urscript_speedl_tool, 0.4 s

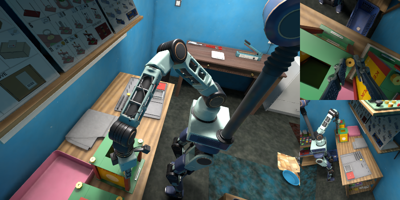R -55 689 274, 0 100 -1, 43 -1 -90, 22. Base. Camera 928, 5 68 73, 100 -7 0

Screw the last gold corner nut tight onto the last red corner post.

speedl(in_tool([0.001, -0.001, 0.003, 0.00, 0.00, 2.08]), a=5)
rq_move(237)
set_base([0.000, 0.000, 0.000])
